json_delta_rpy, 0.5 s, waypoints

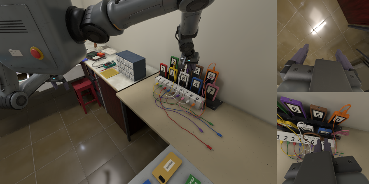R 328 -688 266, 36 -38 -85, -37 -90 24, 11. L 247 304 85, 0 0 -100, 0 -100 0, 94. Base. Camera -455 -503 672, 76 18 -62, 19 -98 -5

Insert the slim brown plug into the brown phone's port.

{"right": {"position": {"x": 83.3, "y": -38.0, "z": 7.6}, "rotation": {"roll": 4.8, "pitch": -16.0, "yaw": -13.3}, "grip": 0.00}, "left": {"position": {"x": 0.2, "y": 0.1, "z": 0.1}}}
